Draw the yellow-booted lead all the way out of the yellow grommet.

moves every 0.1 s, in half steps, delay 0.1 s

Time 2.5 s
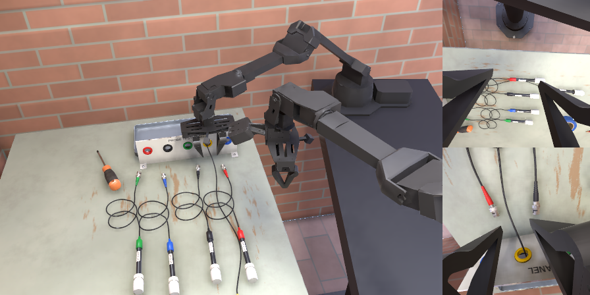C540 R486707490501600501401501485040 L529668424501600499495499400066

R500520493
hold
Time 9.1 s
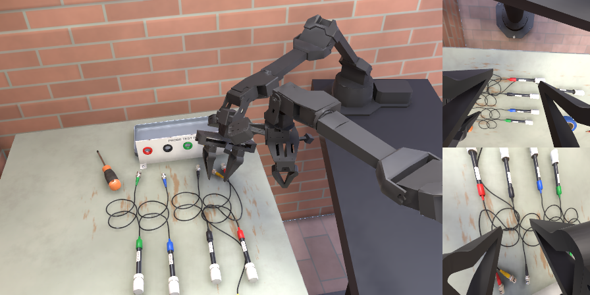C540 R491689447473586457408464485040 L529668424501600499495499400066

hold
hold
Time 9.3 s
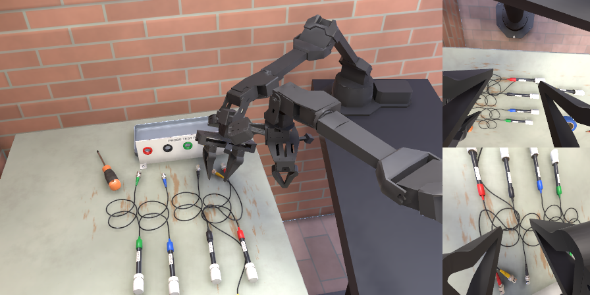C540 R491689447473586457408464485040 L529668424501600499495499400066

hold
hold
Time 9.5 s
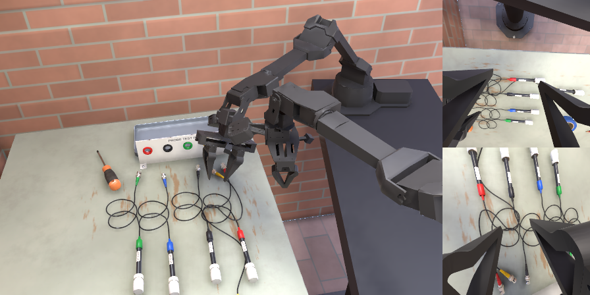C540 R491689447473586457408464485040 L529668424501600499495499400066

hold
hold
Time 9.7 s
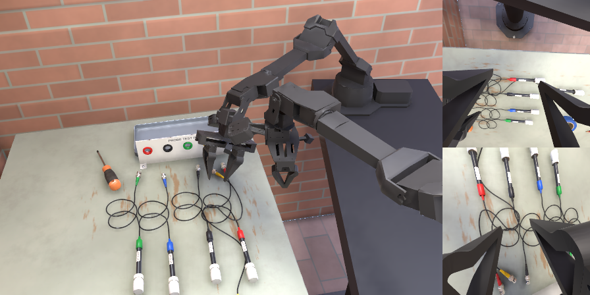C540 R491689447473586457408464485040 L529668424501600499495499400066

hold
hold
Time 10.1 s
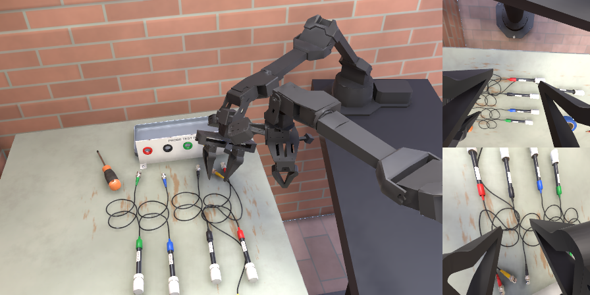C540 R491689447473586457408464485040 L529668424501600499495499400066

hold
hold
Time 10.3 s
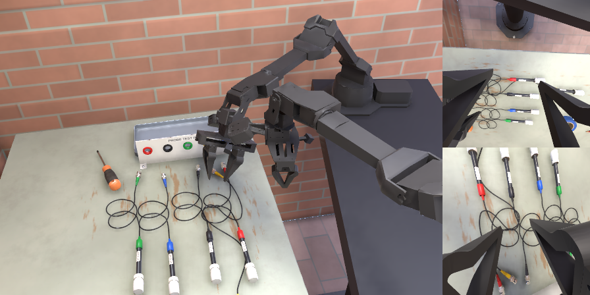C540 R491689447473586457408464485040 L529668424501600499495499400066

hold
hold
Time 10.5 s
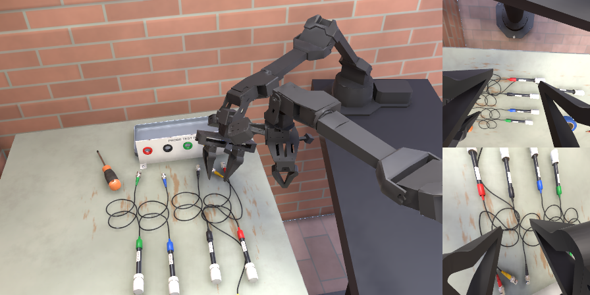C540 R491689447473586457408464485040 L529668424501600499495499400066

hold
hold
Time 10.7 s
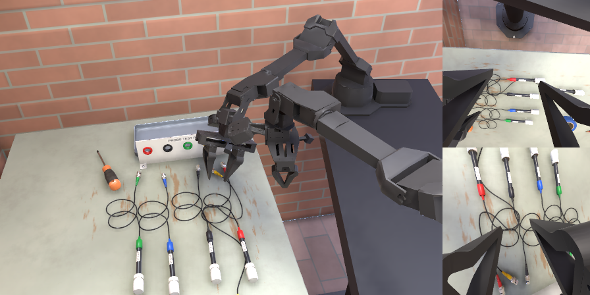C540 R491689447473586457408464485040 L529668424501600499495499400066

R496446498
hold
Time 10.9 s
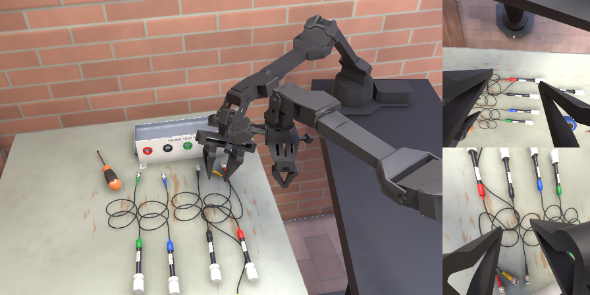C540 R491689447473586457408464485040 L529668424501600499495499400066

hold
hold
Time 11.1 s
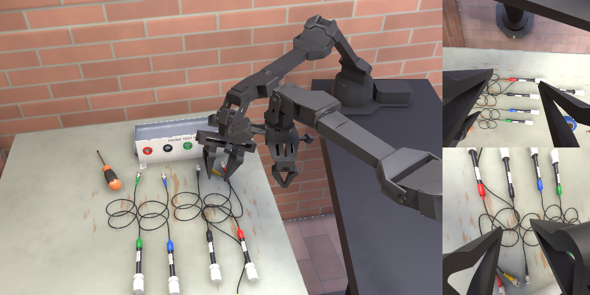C540 R491689447473586457408464485040 L529668424501600499495499400066

hold
hold
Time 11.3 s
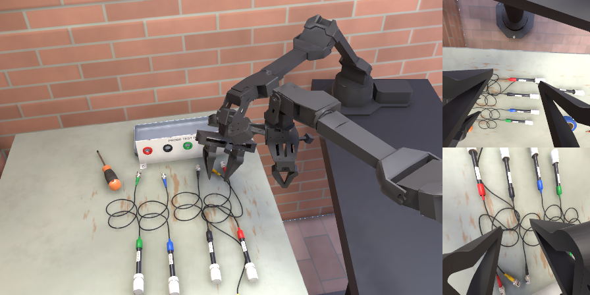C540 R491689447473586457408464485040 L529668424501600499495499400066

hold
hold
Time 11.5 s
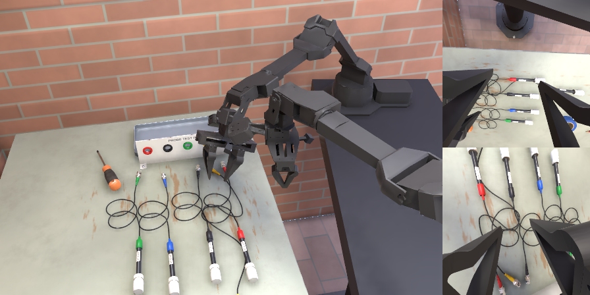C540 R491689447473586457408464485040 L529668424501600499495499400066

hold
hold
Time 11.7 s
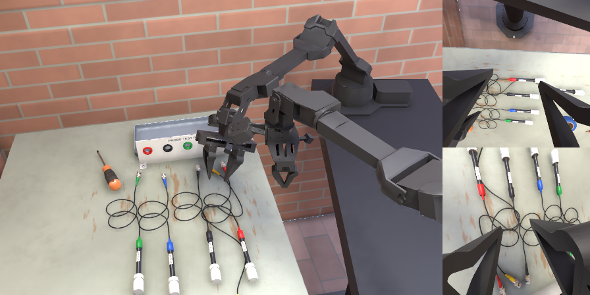C540 R491689447473586457408464485040 L529668424501600499495499400066

hold
hold
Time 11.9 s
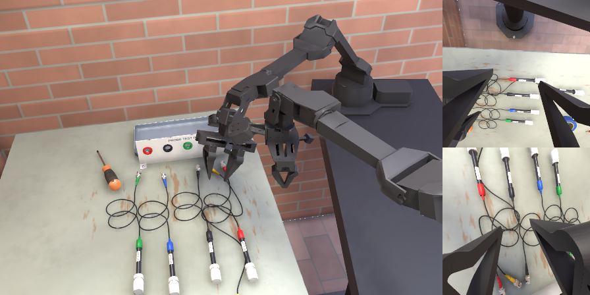C540 R491689447473586457408464485040 L529668424501600499495499400066

hold
hold
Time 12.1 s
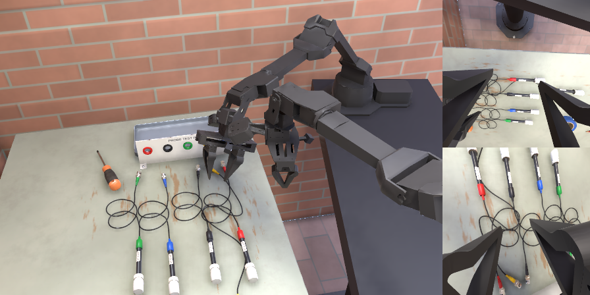C540 R491689447473586457408464485040 L529668424501600499495499400066

hold
R496446498
done
